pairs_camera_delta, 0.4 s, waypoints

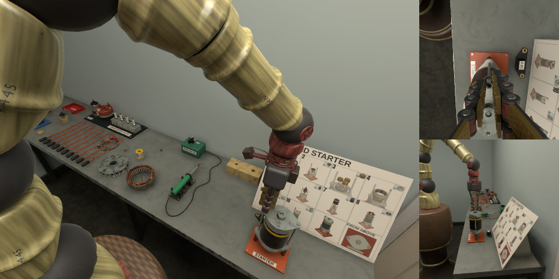R 167 191 589, -2 81 59, 43 -53 73, 9. Base. Camera 710, 2 -80 -60

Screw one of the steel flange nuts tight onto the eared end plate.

position x=-4 y=-2 z=+2 rotation rx=-1.1 ry=+41.7 rz=+31.6 grip=-9 | base forward=+0 left=+0 turn_left=+0.0
